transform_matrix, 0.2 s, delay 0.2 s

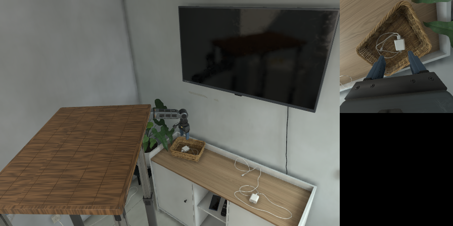R 804 -457 181, 1 0 -100, 76 65 0, 63. Camera -913 -553 1420, 86 10 -50, 7 -99 -8
matrix: -0.654 0.756 0.007 0.804 0.756 0.654 -0.003 -0.457 -0.006 0.003 -1.000 0.181; gripper: 0.063

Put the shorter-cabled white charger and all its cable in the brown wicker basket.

matrix: -0.655 0.756 0.001 0.761 0.756 0.655 0.000 -0.458 -0.001 0.001 -1.000 0.250
